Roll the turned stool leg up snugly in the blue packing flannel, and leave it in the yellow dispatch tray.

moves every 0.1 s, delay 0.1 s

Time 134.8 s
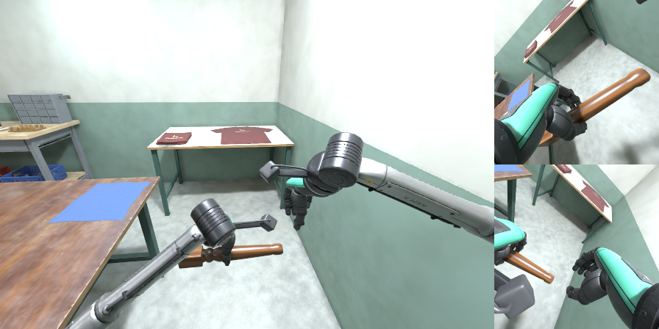C525 R530573337500600501492499600034t515522624i521571625m504571625r488572622l472574609e607551280 L488603337500600500510500400029t515478624i524434625m506433625r490457556l478458551e425589269 E495520

B536500500
Lt504472491m499512495 B536499500
B536499499
B535500499
B534500500
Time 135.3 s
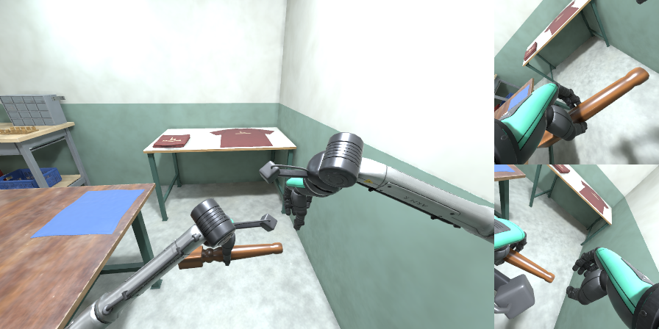C524 R530573337500600501492499600034t515522624i521571625m504571625r488572622l472574609e607551280 L488603337500600500510500400029t516478624i524434625m505433625r490457556l478458551e425589269 E495520

B533499500
B532500500
B531500500
B530500500
B529499500
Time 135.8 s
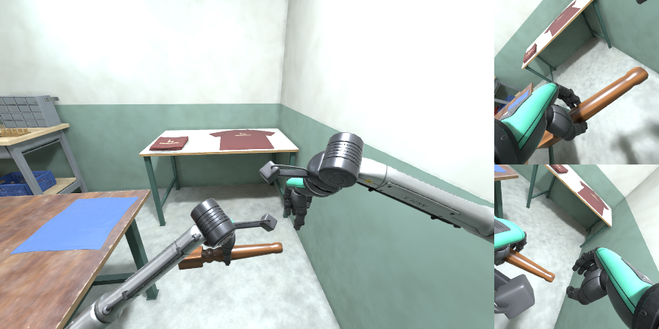C525 R530573337500600501492499600034t515522624i521571625m504571625r488572622l472574609e607551280 L488603337500600500510500400029t516478624i524434625m505433625r490457556l478458551e424589269 E495520

B528500500
B527500500
Lt502472491m500512495 B527500500
B526499500
B524500500
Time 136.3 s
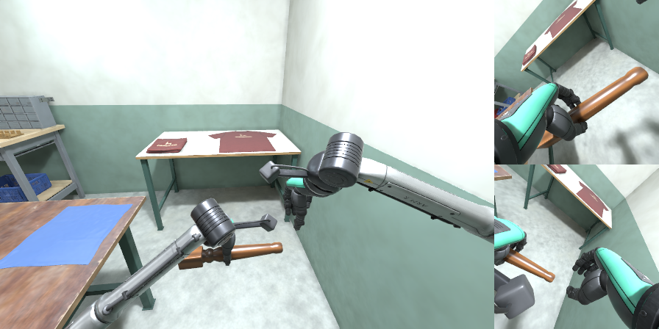C524 R530573337500600501492499600034t515522624i521571625m504571625r488572622l472574609e607551280 L488603337500600500510500400029t516478624i524434625m505433625r490457556l478458551e424589269 E495520

B523500500
B523500500
B521499500
B520499500
B519500500
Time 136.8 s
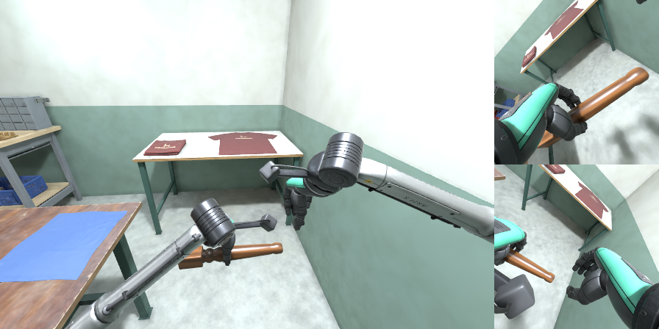C525 R530573337500600501492499600034t515522624i521571625m504571625r488572622l472574609e607551280 L488603337500600500510500400029t516478624i524434625m506433625r490457556l478458551e425589269 E495520

B518500499
B517500499
Lt501472491 B516500500
B514500500
B513500500
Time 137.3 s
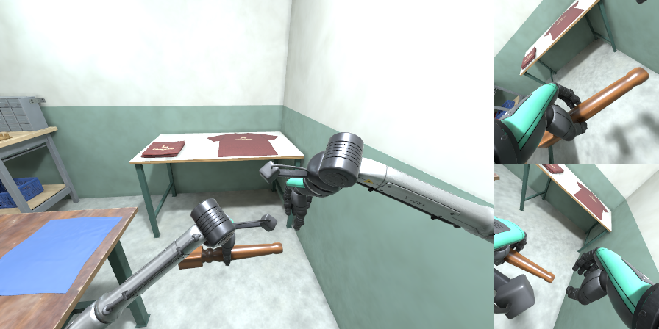C525 R530573337500600501492499600034t515522624i521571625m504571625r488572622l472574609e607551280 L488603337500600500510500400029t516478624i524434625m506433625r490457556l478458551e424589269 E495520

B513500500
B511500500
B510500500
B509500500
B508500500
